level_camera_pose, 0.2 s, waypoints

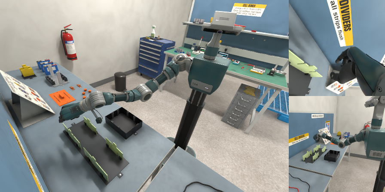R -382 548 527, -57 76 32, -68 -21 -71, 20, tips 15 22 125, 15 71 125, 6 43 74, -10 40 66, -22 39 60. Base. Camera 720, 5 56 83, 100 -8 0
R405637382443576532432479429020t500500500i500500500m500500500r500500500l500500500 B500500500

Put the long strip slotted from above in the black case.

R404643382443576532432479429013t500506500i500496500m500500499l501500499
